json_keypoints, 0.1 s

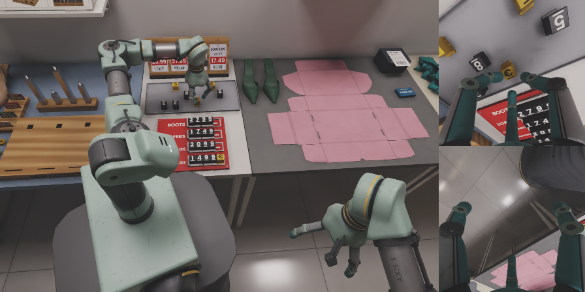R 412 -184 255, 0 0 -100, 0 100 0, 142, tips 0 -82 147, 71 41 147, -71 41 147. L 349 552 60, -1 -1 -100, 97 -26 -1, 35, tips 0 26 146, 22 -13 146, -22 -12 146. Base. Camera 76 -241 915, 25 50 -83, 92 -39 4
{"right": {"points": [412.7, -183.9, 374.9, 412.5, -265.0, 254.9, 412.5, -102.9, 254.8], "thumb": [0.0, -81.8, 146.7], "index": [70.7, 40.8, 146.7], "middle": [-70.7, 40.8, 146.7]}, "left": {"points": [350.1, 553.0, 179.7, 375.4, 544.9, 59.5, 322.2, 559.4, 60.0], "thumb": [0.0, 25.6, 146.4], "index": [22.2, -12.8, 146.3], "middle": [-22.3, -12.4, 146.5]}, "base": [0.0, 0.0, 0.000]}

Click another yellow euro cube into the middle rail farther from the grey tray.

{"right": {"points": [412.4, -184.5, 374.9, 412.3, -265.5, 254.9, 412.2, -103.4, 255.0]}, "left": {"points": [350.7, 562.5, 180.4, 376.9, 555.6, 60.3, 323.3, 569.7, 60.6], "thumb": [0.0, 25.7, 146.2], "index": [21.7, -12.8, 145.8], "middle": [-21.9, -12.0, 146.0]}, "base": [-0.1, 0.2, -0.001]}
